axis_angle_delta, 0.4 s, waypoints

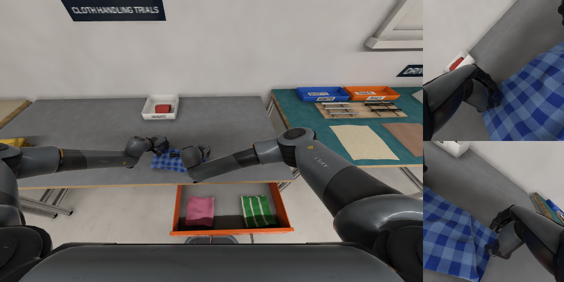R 514 59 837, 1 -1 -100, 95 -32 2, 38, tips 17 19 123, 26 74 124, 6 74 124, -15 75 121. L 582 268 819, 6 -1 -100, -97 25 -6, 12, tips 17 -33 124, 25 -61 125, 6 -61 125, -14 -61 121. Base. Head 0 52. Camera 125 0 1484, 62 0 -79, 0 -100 0

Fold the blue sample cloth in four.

right position: 0.0 0.0 0.0; gripper: 3.8; thumb: 0.0 0.0 0.0; index: 0.0 0.0 0.0; middle: 0.0 0.0 0.0; ring: 0.0 0.0 0.0
left position: 0.1 0.0 -0.6; rotation: -0.22 -0.89 -0.39 0.1; thumb: 0.0 0.0 0.0; index: 0.0 0.0 0.0; middle: 0.0 0.0 0.0; ring: 0.0 0.0 -0.1
base: 0.0 0.0 0.0
head: 0.1 0.0
